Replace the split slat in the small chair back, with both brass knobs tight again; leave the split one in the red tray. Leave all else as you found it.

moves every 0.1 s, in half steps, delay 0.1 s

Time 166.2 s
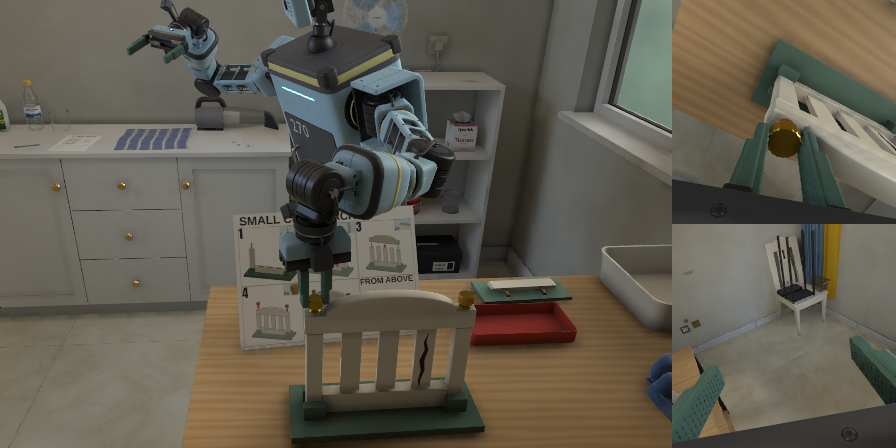C526 R376568642461528413408491538110e396605747 L496638457500600500589500545026e548595513

L500500500500380498500
L498498500498382498500
L498498500498380498500
L498498500498382500500e502496500
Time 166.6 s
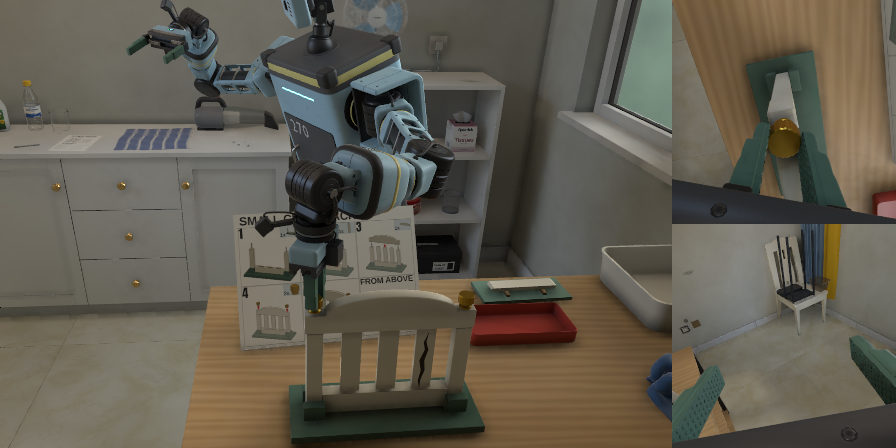C526 R376568642461528413408491538110e396605747 L496638457500600500520500598026e548596513

L498498500498400500500
L500498500498444500500
hold
hold
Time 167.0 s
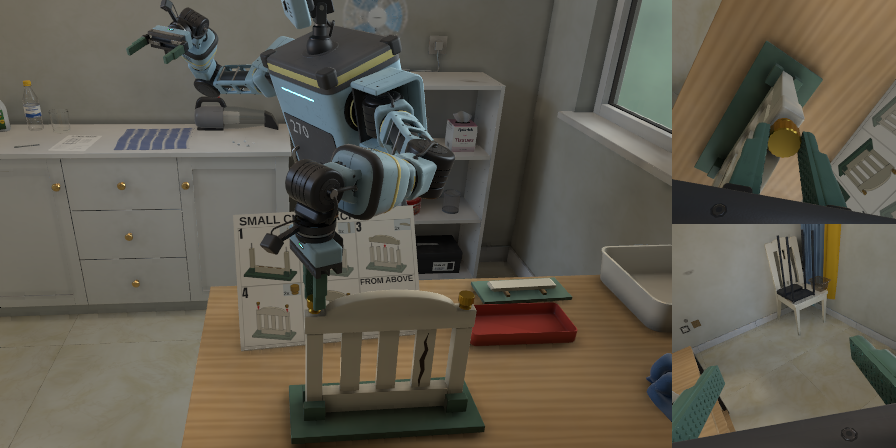C526 R376568642461528413408491538110e396605747 L496638457500600501454499589026e548596513

L498500500498500498511
hold
L500500500
hold
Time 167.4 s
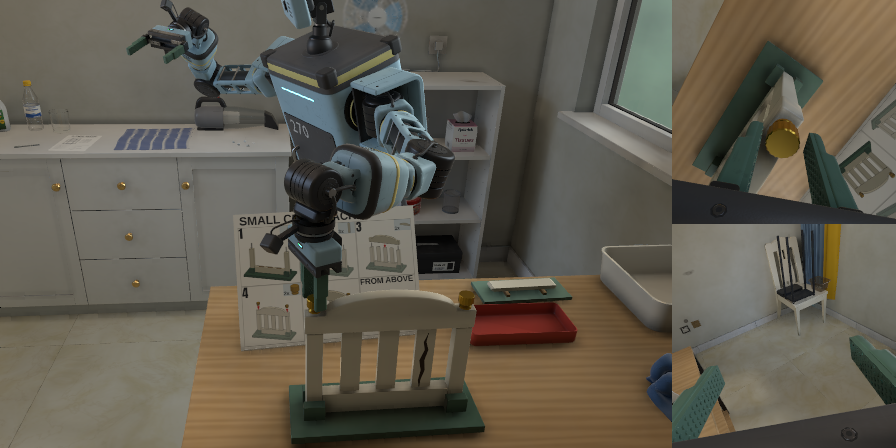C526 R376568642461528413408491538110e396605747 L496638457500600500453500588037e548596513

L502500500500504500500
L500500500500538500500
L500500500502580502500
L500500500502602502500
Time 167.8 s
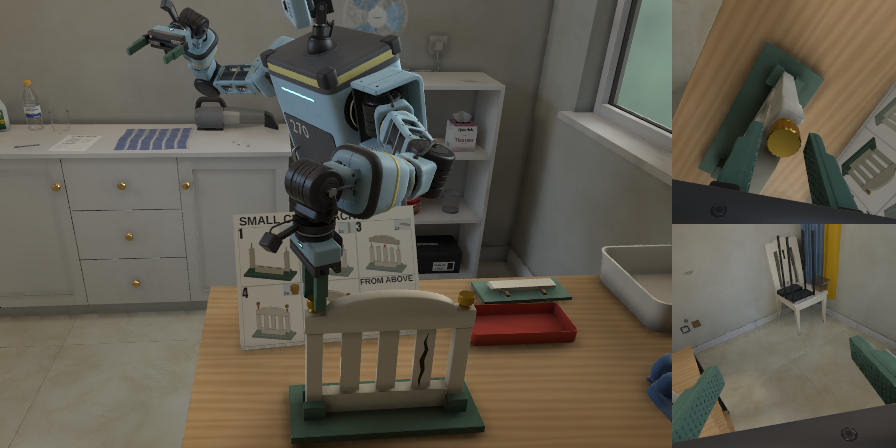C526 R376568642461528413408491538110e395605747 L496638457500600500464500593037e548596513

L500500500502608500500
L500500500500608500500
L500500500502610500500e500492500
L500500500502608500500
